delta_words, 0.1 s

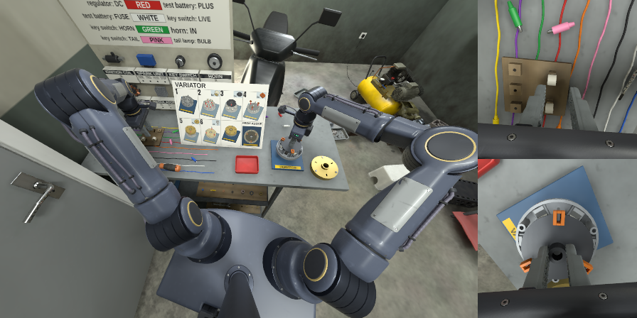R 238 563 430, 0 100 0, 45 0 89, 20. L -434 584 511, 0 100 0, 2 0 -100, 28. Base. Head 17 59. Camera 676, 0 85 52, 100 0 0

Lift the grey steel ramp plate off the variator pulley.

R up 15 tipaway 0 close 6 L right 0 B500500500
